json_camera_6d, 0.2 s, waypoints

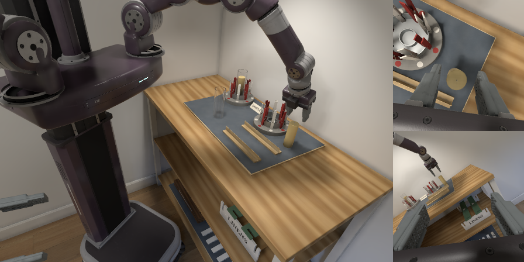R -287 174 420, 93 -13 35, 30 82 -49, 94. L 374 -62 857, 29 59 75, 67 44 -60, 52. Base. Camera 1408, 2 -82 -57
{"right": {"position": [-0.287, 0.174, 0.420], "rotation": [0.216, -0.562, -0.799, 0.300, 0.816, -0.493], "gripper": 0.094}, "left": {"position": [0.374, -0.062, 0.857], "rotation": [0.683, -0.681, 0.265, 0.669, 0.437, -0.601], "gripper": 0.052}, "base": [0.000, 0.000, 0.000]}

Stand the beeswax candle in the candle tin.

{"right": {"position": [-0.287, 0.173, 0.421], "rotation": [0.216, -0.563, -0.798, 0.301, 0.816, -0.494], "gripper": 0.094}, "left": {"position": [0.374, -0.048, 0.865], "rotation": [0.683, -0.680, 0.265, 0.669, 0.437, -0.601], "gripper": 0.052}, "base": [0.000, 0.000, 0.000]}
